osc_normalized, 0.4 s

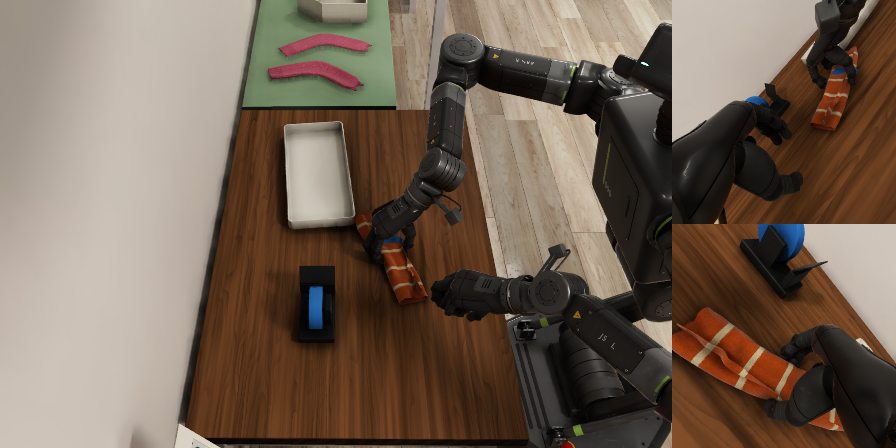R 537 -20 15, 0 0 -100, 96 28 0, 44, tips 15 14 124, 24 73 126, 6 74 125, -10 42 58, -22 41 53. L 441 186 103, 22 -15 -96, -83 50 -27, 43, tips 15 -18 124, 24 -75 125, 6 -76 125, -10 -40 66, -22 -39 59. Base. Camera 683 863 1078, -2 -68 -74, -100 5 -1

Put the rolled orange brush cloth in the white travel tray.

[-0.002, 0.000, 0.077, 0.000, 0.000, 0.000, 0.39, 0.000, 0.000, 0.000, 0.000, 0.000, 0.000, 0.000, 0.000, 0.000, -0.006, -0.002, -0.004, -0.001, 0.006, -0.004, 0.000, 0.000, 0.000, 0.000, 0.000, 0.000, 0.09, 0.000, 0.000, 0.000, 0.000, 0.000, 0.000, 0.000, 0.000, 0.000, 0.000, 0.000, 0.000, 0.000, 0.000, 0.000, 0.000, 0.000, 0.000]
